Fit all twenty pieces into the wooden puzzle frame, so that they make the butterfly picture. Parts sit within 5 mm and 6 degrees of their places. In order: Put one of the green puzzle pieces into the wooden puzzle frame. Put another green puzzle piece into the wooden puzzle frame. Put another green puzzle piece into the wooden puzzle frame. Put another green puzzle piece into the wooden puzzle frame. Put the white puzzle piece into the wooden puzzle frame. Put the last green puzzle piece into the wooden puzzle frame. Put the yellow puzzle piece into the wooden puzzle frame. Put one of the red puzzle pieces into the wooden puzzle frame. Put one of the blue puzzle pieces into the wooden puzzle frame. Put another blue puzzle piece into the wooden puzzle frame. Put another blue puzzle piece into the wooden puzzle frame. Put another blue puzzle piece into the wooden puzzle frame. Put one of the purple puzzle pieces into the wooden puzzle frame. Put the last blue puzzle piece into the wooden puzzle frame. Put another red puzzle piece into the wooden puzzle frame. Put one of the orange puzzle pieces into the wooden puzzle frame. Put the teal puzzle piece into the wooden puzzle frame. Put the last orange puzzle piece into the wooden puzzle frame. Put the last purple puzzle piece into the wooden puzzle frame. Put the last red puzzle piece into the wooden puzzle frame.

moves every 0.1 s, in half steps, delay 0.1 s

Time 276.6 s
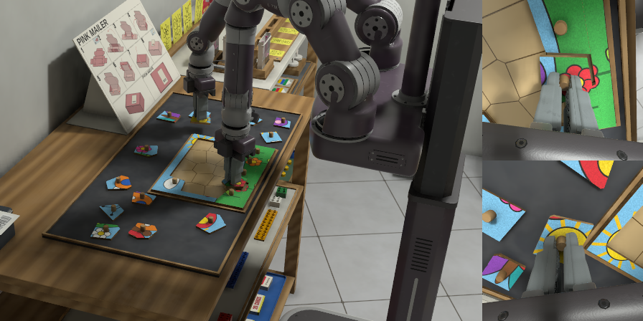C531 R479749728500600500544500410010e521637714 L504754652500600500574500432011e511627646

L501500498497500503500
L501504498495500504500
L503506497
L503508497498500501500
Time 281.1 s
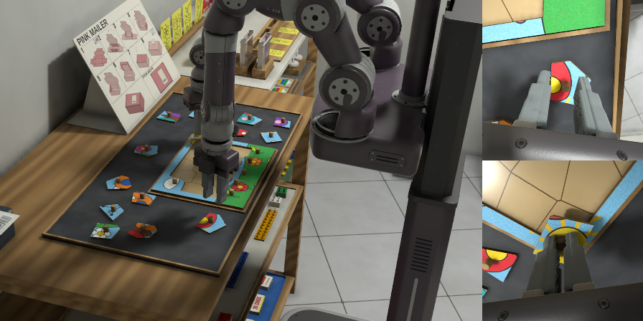C531 R481749705500600500406500466010e520633701 L492746617500600501581500442029e501619615

R504526493500516500500 L487498460498496501500
R502526499500504500500 L493498475
R501512502
L501498498
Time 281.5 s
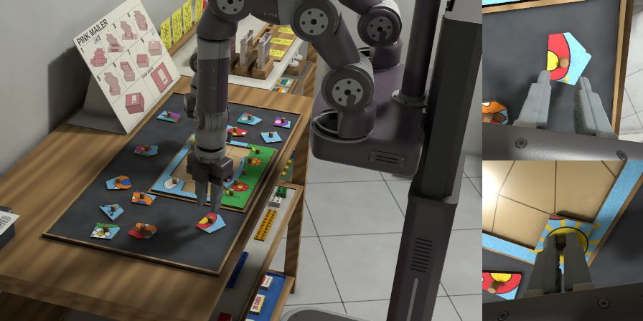C531 R481753704500600500404500473010e519637700 L490746611500600500582500443029e499619610

hold
hold
R502498499
hold
L502500501
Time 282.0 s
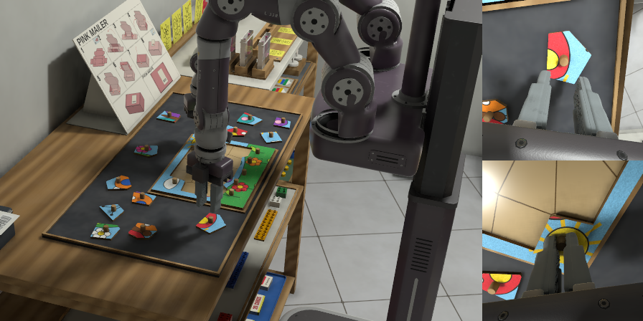C531 R482753704500600500404500473010e519637700 L490746611500600500582500443029e499619610

hold
L502498501
hold
hold
R502500501 L505512505
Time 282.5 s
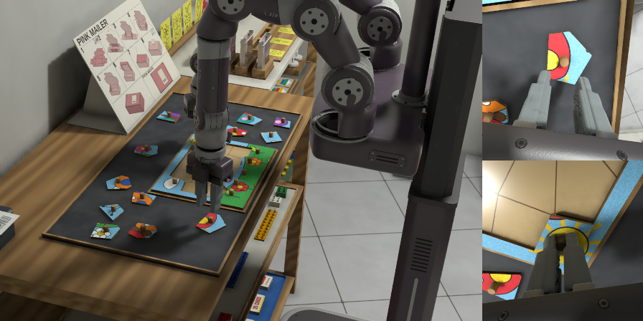C531 R482753704500600500404500473010e519637700 L490746612500600500582500443029e499619610

R502502501 L508524508
R502506501500502500500 L507528509
R500508500 L504526505
R500506500 L502528501
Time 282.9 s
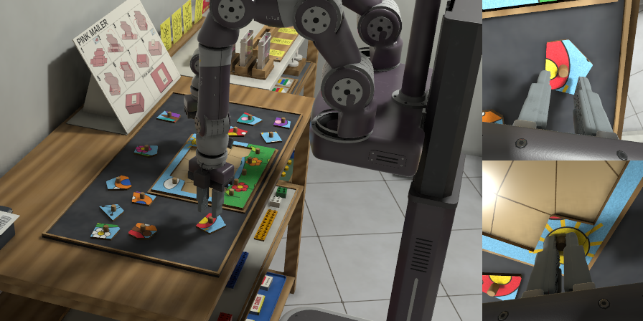C531 R482755705500600500403500474010e518638700 L491752613500600500582500443029e500625611

R501502502 L502528499
R501500504 L502520499
R501500504 L502512501
R501500504 L502508501
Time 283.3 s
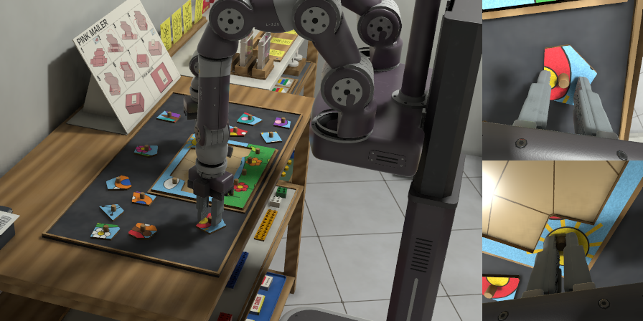C531 R481755705500600500404500474010e518639701 L491757613500600500582500443029e500630611

R501500502
hold
hold
R501500502500500500510 L502498499501498502472
hold
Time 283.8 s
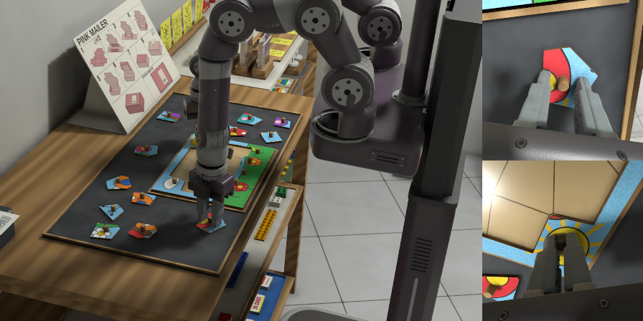C531 R481756705500600500404500474011e518639701 L491757613500600500582500443029e501631611

L502498501500500500500
R502498499
R502496499 L502496499
R502490499 L502486499
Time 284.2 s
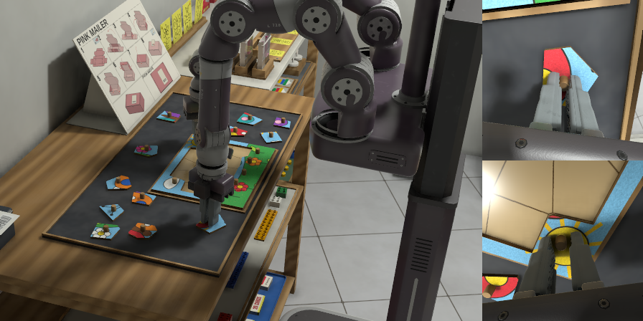C531 R481756705500600500404500474020e518639701 L491757613500600500583500444011e501630611

R502480499 L502474499
R502470499 L504464501
R502466501 L504460501
R502476501 L504472499
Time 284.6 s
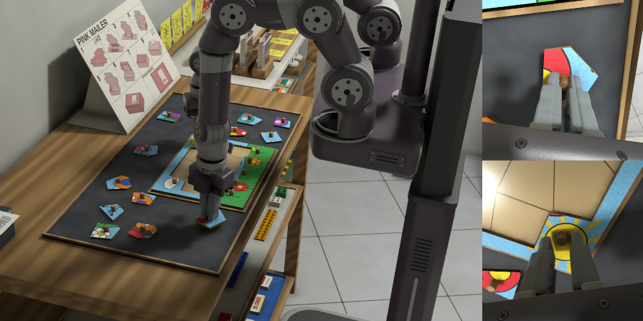C531 R481751705500600500404500474020e519634701 L491751613499600500583501444011e501623611

hold
hold
hold
hold
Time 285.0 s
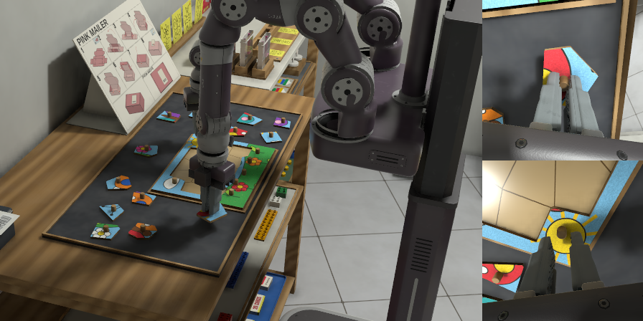C531 R481749705500600500404500474020e520634701 L491749613500600500583500444011e501622611

L502498501
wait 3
R502498499
hold
L502498501
hold
L502498501502500499500
hold
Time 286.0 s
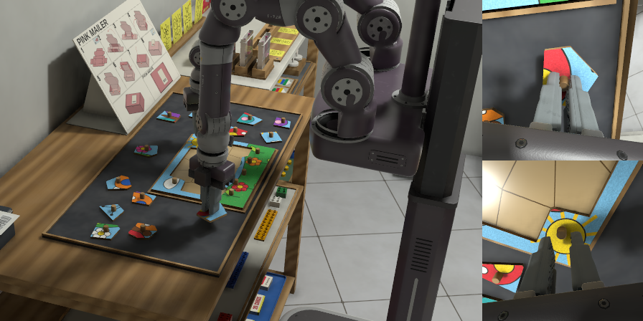C531 R481749705500600500404500474020e520634701 L491749613500600500583500444011e500622611

Le478500502
Le464498506
Le452498507
R502498501500500500508 L502500501e499502502
R511496503500498500500 L501498518500516500500
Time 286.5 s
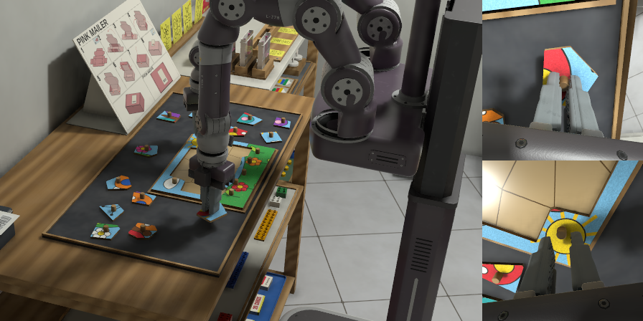C531 R481749705500600500404500474020e520634701 L491749613500600501583501444011e500622611

R525494508500494500500 L496496545500542500500
R539492514500490500500 L493494571498568501500
R549490520500486500500 L489492588500586500500
R553490520500486500500 L487492597500594500500
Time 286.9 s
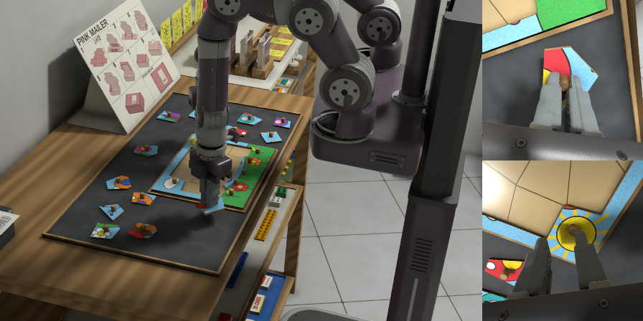C531 R487748707500600500405500468028e523630703 L490748624500600500556500417011e498621624

R553490519500486500500 L489496601500596500500
R555492518500486500500 L487496601502598499500
R555492518500486500500e519480516 L486496599502596499500e532512555
R555492518500484500500 L483496602499596498500e540518547
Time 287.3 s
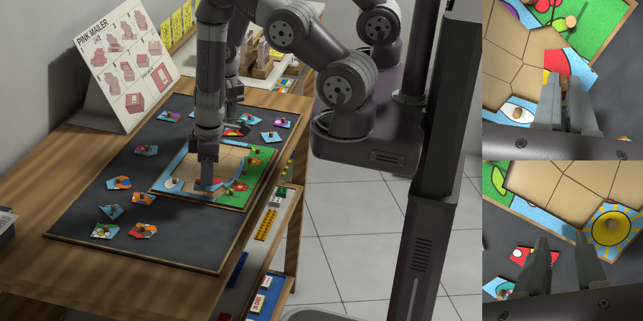C531 R499746711500600500409500458028e527624706 L488747645499600500488500401011e497620640

R557494517500484500500e521488517 L482502615499610496500e544532548
R555494518500486500500 L492496637500630492500
R553492519499486498500 L495488653502636491500
R553496519501486498500 L494498628503618495500
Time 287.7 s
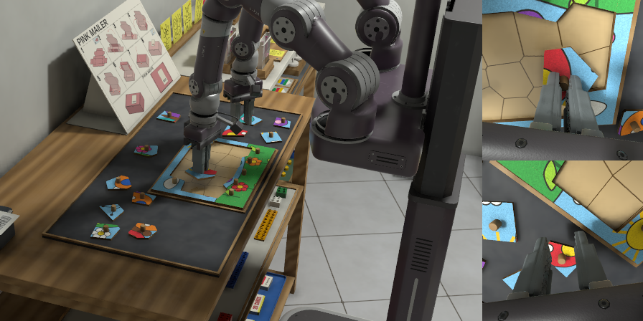C531 R510745715499600500415499448028e532621710 L484748666499600499427498432011e505627651

R553498519502486499500 L488506599502596499500
R550498515500486500500 L488506576502578499500
R552498515500486500500 L489502559502564501500
R543498513500488500500 L493512533502538501500
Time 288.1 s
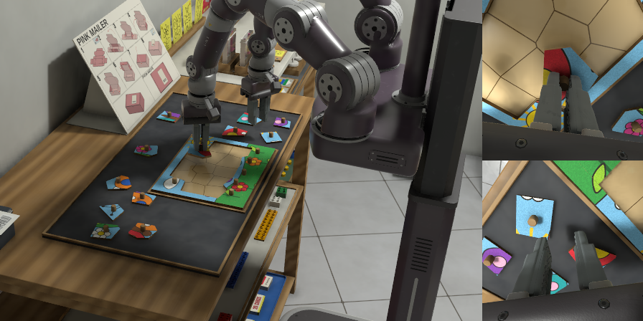C531 R522745719499600500421499439028e536619714 L482749687500600499400500493011e508634659

R534498509499492498500 L497528513501516502500
R522500504499496498500 L500526500
L499512496
hold
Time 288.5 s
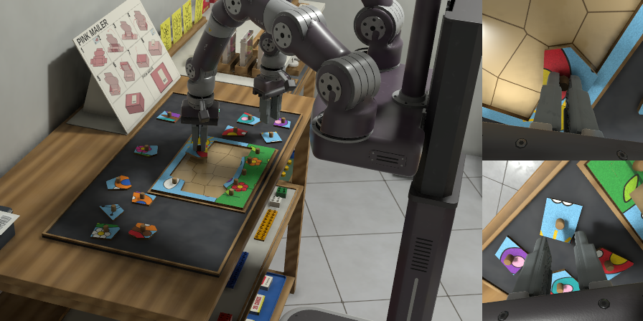C531 R528745721500600500424500435028e539619716 L481754690499600500400499505011e508639660

hold
hold
hold
hold
